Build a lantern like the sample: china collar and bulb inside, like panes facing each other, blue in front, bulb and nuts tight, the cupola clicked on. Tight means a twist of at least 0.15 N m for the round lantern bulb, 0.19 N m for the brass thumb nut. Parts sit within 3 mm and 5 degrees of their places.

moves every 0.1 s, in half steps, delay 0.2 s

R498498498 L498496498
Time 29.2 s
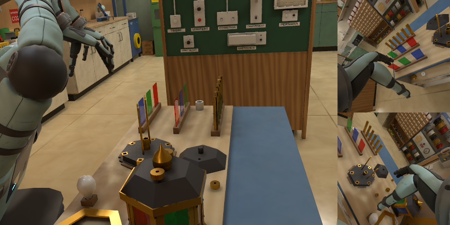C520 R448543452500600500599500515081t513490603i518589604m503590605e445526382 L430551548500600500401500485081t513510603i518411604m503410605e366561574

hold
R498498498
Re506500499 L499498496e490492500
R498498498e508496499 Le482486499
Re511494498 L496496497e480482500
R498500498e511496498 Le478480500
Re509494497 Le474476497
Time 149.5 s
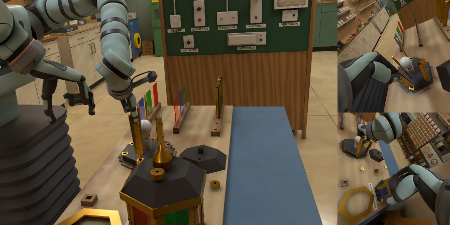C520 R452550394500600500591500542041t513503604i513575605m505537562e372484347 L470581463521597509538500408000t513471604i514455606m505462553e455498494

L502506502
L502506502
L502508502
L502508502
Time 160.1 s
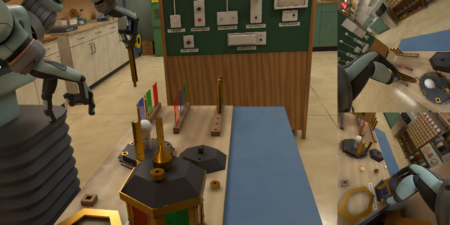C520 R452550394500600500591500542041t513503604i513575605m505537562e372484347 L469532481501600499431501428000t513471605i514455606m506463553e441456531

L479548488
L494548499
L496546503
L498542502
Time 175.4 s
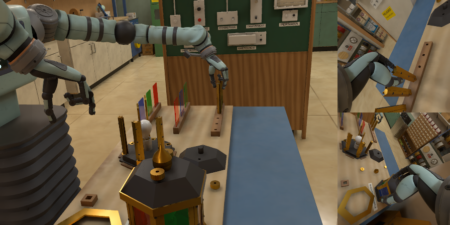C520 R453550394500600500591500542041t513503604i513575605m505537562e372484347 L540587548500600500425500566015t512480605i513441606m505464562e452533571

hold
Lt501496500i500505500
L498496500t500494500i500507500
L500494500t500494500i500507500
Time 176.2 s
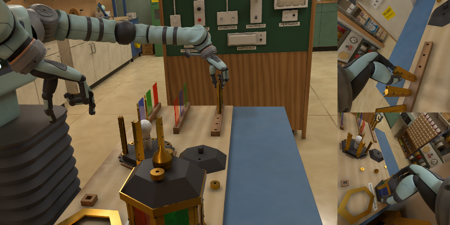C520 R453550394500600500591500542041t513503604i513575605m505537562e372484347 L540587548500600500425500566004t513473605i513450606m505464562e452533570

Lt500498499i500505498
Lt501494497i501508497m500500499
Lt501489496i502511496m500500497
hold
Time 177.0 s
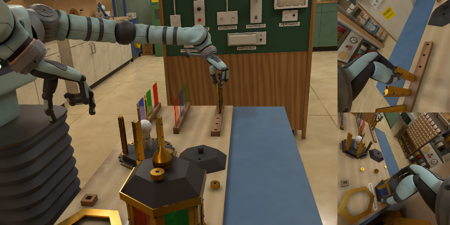C520 R453550394500600500591500542041t513503604i513575605m505537562e372484347 L540587548500600500425500566000t513471604i514455606m506464559e452533570

L498482500m500500497
L498464500
L496454499
L496448501t502490497m500500498
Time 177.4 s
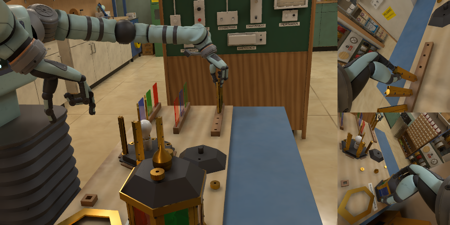C520 R453550394500600500591500542041t513503604i513575605m505537562e372484347 L541584548500600500425500566000t513471604i514455606m506463556e452533571

L496438501e503466507
L493428497500502500500
L479420486500504500500m500499499
L462418471500508500500
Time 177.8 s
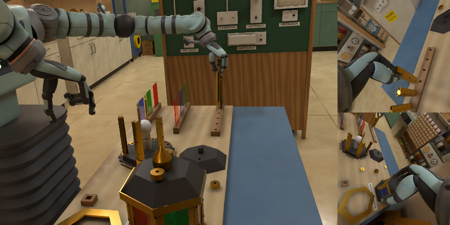C520 R453550394500600500591500542041t513503604i513575605m505537562e372484347 L540573548500600500425500566000t513471604i514455606m506463554e452527573

L441430458500512502500
L427444447500514502500
L420460442498516500500
L417470438498518500500
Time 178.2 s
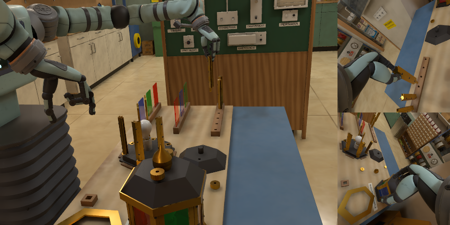C520 R453550394500600500591500542041t513503604i513575605m505537562e372484347 L531557541500600501429500571000t513471604i514455606m506462553e448519580

L417478438498518502500
L417482436498518502500
L415488437498518502500e484482513
L414494435498518502500
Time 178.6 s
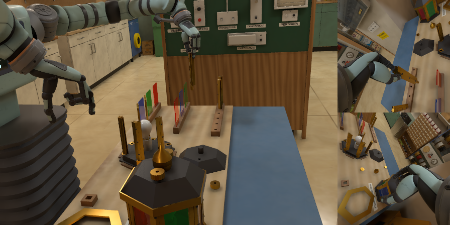C520 R453550394500600500591500542041t513503604i513575605m505537562e372484347 L513552528501600501439500579000t513471604i514455606m506462553e441514587

L414498435498518502500
L415500437498518502500
L415506437498520502500
L415510437498518502500
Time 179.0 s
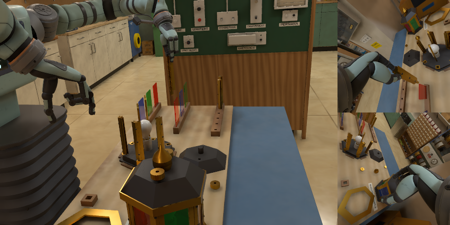C520 R452550394500600500591500542041t513503604i513575605m505537562e372484347 L495551514501600500449500586000t513471604i514455606m506462553e438511590

L417518436498518502500
L417524436500518500500
L419534440500516500500
L427544447498516502500
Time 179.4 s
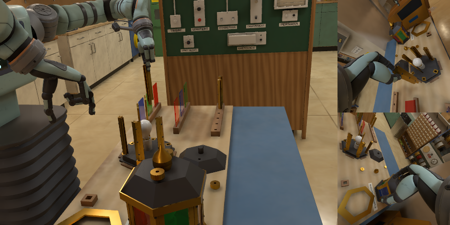C520 R453550394500600500591500542041t513503604i513575605m505537562e372484347 L477555500500600500462500592000t513471604i514455606m506462553e439512589

L444556460498512502500
L462564473498508500500
L479558488
L491548498
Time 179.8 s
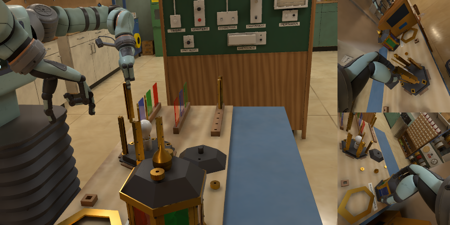C520 R452550394500600500591500542041t513503604i513575605m505537562e372484347 L464566490500600500471500596000t513471604i514455606m506462553e444519585

L496540501500500500500
L498534502
L498518500
hold
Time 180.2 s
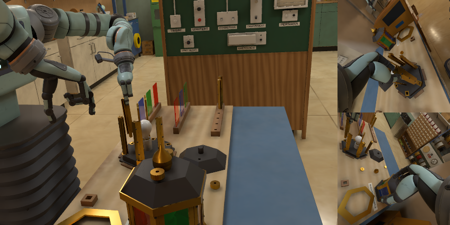C520 R453550394500600500591500542041t513503604i513575605m505537562e372484347 L462577489500600500472500596000t513471604i514455606m506462553e444527583

hold
hold
Lt503490497i501510496
hold
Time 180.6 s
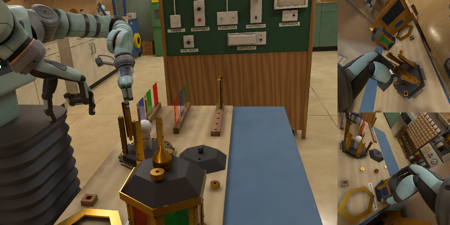C520 R453550394500600500591500542041t513503604i513575605m505537562e372484347 L462579489500600500472500596000t513471604i514455606m506462553e444529583

L500496502
hold
L498498502
hold
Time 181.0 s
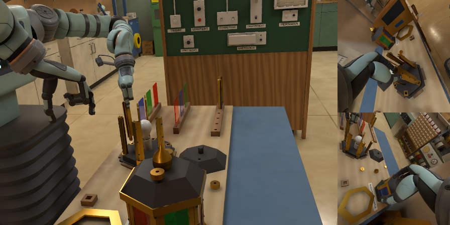C520 R453550394500600500591500542041t513503604i513575605m505537562e372484347 L462579489500600500472500596000t514471605i514455606m506462553e444529583

hold
L498498500
L498500502
L498502502
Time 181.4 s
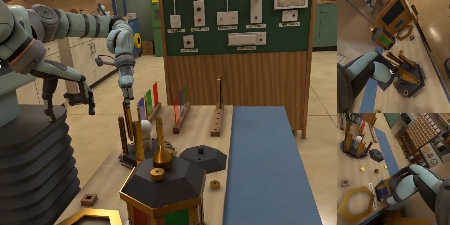C520 R453550394500600500591500542041t513503604i513575605m505537562e372484347 L462579489500600500472500596000t514471605i514455606m506462553e443529583

L500502502500502500500t500490497
L500502500
L498502500
hold
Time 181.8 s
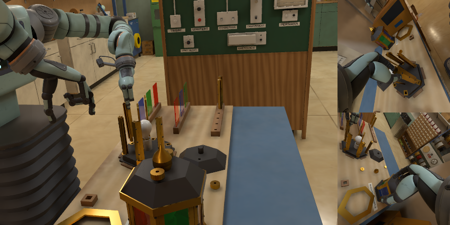C520 R453550394500600500591500542041t513503604i513575605m505537562e372484347 L462580489500600500473500596000t514471605i514455606m506462553e443529583

hold
hold
hold
L498498500500498500500
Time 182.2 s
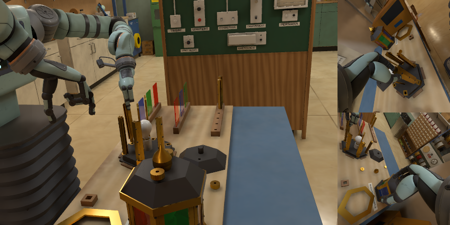C520 R453550394500600500591500542041t513503604i513575605m505537562e372484347 L462580489500600500473500596000t513471604i514455606m506462553e443530583

hold
L498496500500498500500
L498496500500496500500
hold
L498500500
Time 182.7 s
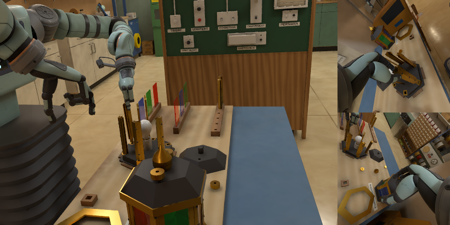C520 R453550394500600500591500542041t513503604i513575605m505537562e372484347 L462580489500600500472500596000t513471604i514455606m506462553e443530583

L498504500
L498506502
L498506502
L500506502
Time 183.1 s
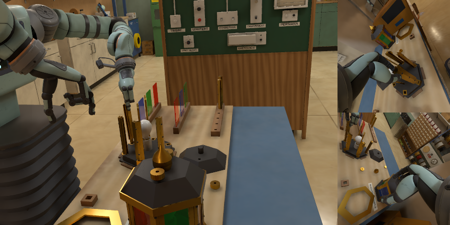C520 R452550394500600500591500542041t513503604i513575605m505537562e372484347 L462581489500600500470500596000t513471604i514455606m506462553e443530583

L501508504
L501508504
L499506504
L499506504
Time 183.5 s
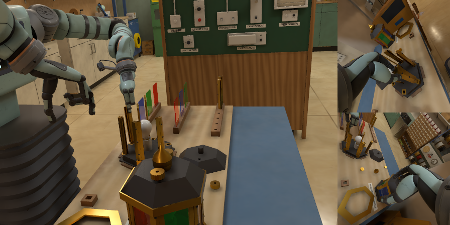C520 R453550394500600500591500542041t513503604i513575605m505537562e372484347 L463583489500600500470500596000t513471604i514455606m506462553e443532583

L501506504
L500504502
hold
hold
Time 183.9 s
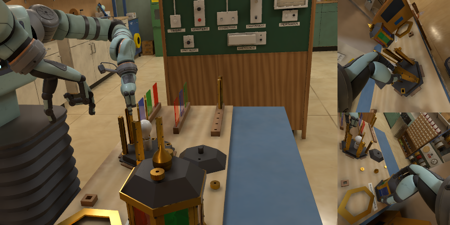C520 R452550394500600500591500542041t513503604i513575605m505537562e372484347 L463585490500600500470500596000t513471604i514455606m506462553e442533584

Lt500492498i501507498
Lt500497499i500502499
Lt500501500i500499500
L498500500t500502500
Lt500502500i500499500
Lt501502500i500498500
Lt500505500i499492500m500500501
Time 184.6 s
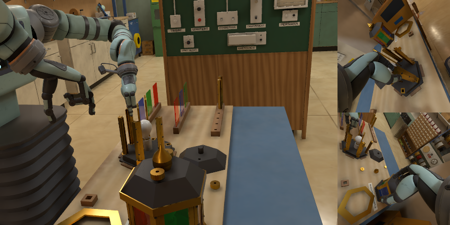C520 R452550394500600500591500542041t513503604i513575605m505537562e372484347 L463586490500600500470500596002t513473605i514453606m506462553e442533584

Lt500508500i499489500m500500502
Lt499506500m500501506
Lt500503500m500501504
Lm500502504
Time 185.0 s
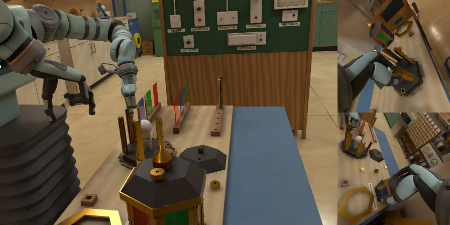C520 R453550394500600500591500542041t513503604i513575605m505537562e372484347 L463586490500600500470500596012t513479605i513445606m506463554e442533584

Lm500501503
hold
Lm500500502
L498492502
L498474500m500499501
L498452502500498500500
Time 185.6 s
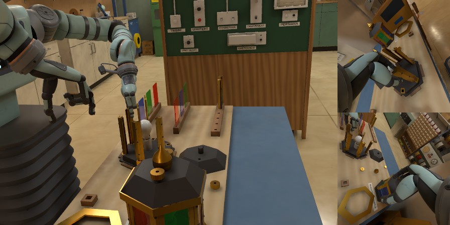C520 R453550394500600500591500542041t513503604i513575605m505537562e372484347 L463586490500600500470500596015t513480605i513441606m506465560e442533584

L505432507500494500500m500499501
L515424515500490500500
L535434532498480502500
L552452547497468505500
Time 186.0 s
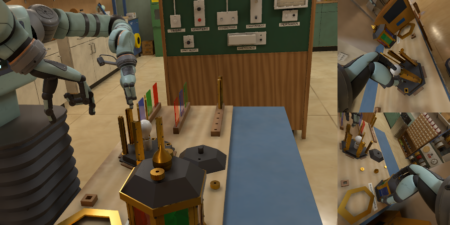C520 R453550394500600500591500542041t513503604i513575605m505537562e372484347 L464577491500600500468500595015t513480605i513441606m506464561e443527585

L559468556497464505500
L562480557499464504500
L561488555499464504500
L561492555496464503500
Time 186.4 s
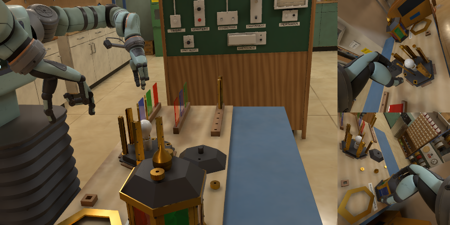C520 R452550394500600500591500542041t513503604i513575605m505537562e372484347 L474566500497600498450500586015t513480605i513441606m506464562e438517590

L559496556496464503500
L559498554496464503500
L559500554498464502500
L559502556498464500500
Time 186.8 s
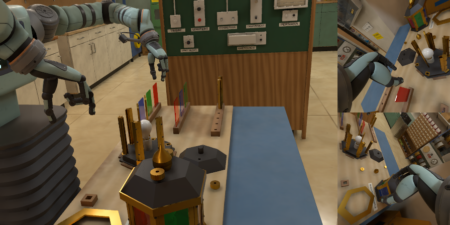C520 R453550394500600500591500542041t513503604i513575605m505537562e372484347 L488565512494600494428500569015t513480605i513441606m506464562e435514593

L559504556496464501500
L559506554496464501500
L559508552496464501500
L557510552496464501500
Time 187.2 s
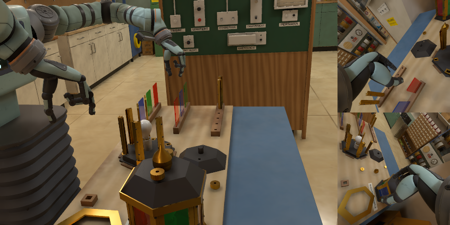C520 R453550394500600500591500542041t513503604i513575605m505537562e372484347 L502565524494599490412500547015t513480605i513441606m506464562e434514593

L557512554496464501500
L557514554496464499500
L557514554496464499500
L557516552498464498500
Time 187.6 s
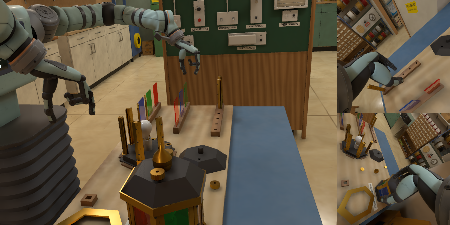C520 R453550394500600500591500542041t513503604i513575605m505537562e372484347 L515568535496599485402499522015t513480605i513441606m506464562e435516592

L559518552498464498500
L559520552496464499500
L556522550495464497500
L554528549497466496500
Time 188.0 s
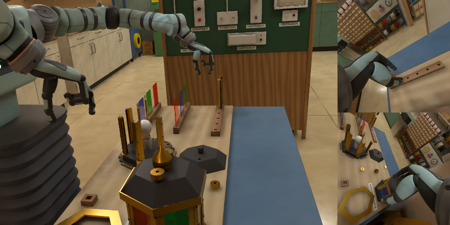C520 R453550394500600500591500542041t513503604i513575605m505537562e372484347 L529572547500598481400499495015t513480605i513441606m506464562e439520589

L540536537500474498500
L525542522500484498500
L510542508
L500536502502498498500
